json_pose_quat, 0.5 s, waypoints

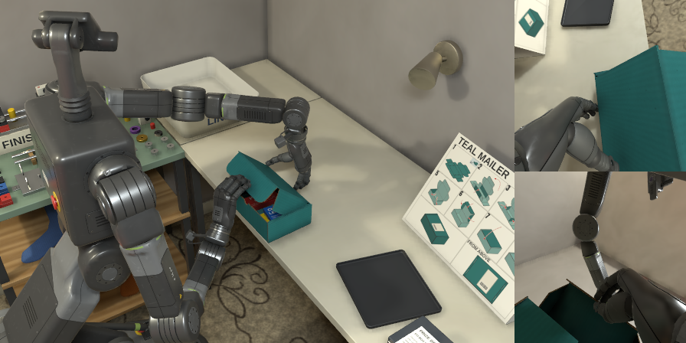R 403 4 887, 93 35 11, -18 17 97, 0, tips 14 43 124, 21 58 123, 4 59 124, -13 57 122, -28 58 110. L 546 11 854, -31 52 -79, -43 67 61, 95, tips 15 7 124, 21 -104 125, 4 -101 125, -12 -102 122, -28 -101 104. Base. Camera -191 -1135 1894, 39 69 -60, 86 -51 -2
{"right": {"position": [0.403, 0.004, 0.887], "rotation": [0.493, 0.315, 0.586, 0.560], "gripper": 0.000, "thumb": [0.014, 0.043, 0.124], "index": [0.021, 0.058, 0.123], "middle": [0.004, 0.059, 0.124], "ring": [-0.013, 0.057, 0.122], "little": [-0.028, 0.058, 0.110]}, "left": {"position": [0.546, 0.011, 0.854], "rotation": [0.079, 0.264, -0.909, -0.312], "gripper": 0.095, "thumb": [0.015, 0.007, 0.124], "index": [0.021, -0.104, 0.125], "middle": [0.004, -0.101, 0.125], "ring": [-0.012, -0.102, 0.122], "little": [-0.028, -0.101, 0.104]}, "base": [0.000, 0.000, 0.000]}

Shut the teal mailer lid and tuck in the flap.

{"right": {"position": [0.401, 0.003, 0.881], "rotation": [0.493, 0.363, 0.589, 0.528], "thumb": [0.013, 0.043, 0.124], "index": [0.022, 0.058, 0.123], "middle": [0.004, 0.058, 0.124], "ring": [-0.013, 0.056, 0.122]}, "left": {"position": [0.544, 0.009, 0.850], "rotation": [0.077, 0.248, -0.922, -0.287], "gripper": 0.078, "index": [0.027, -0.089, 0.128], "ring": [-0.012, -0.101, 0.122], "little": [-0.028, -0.101, 0.105]}}
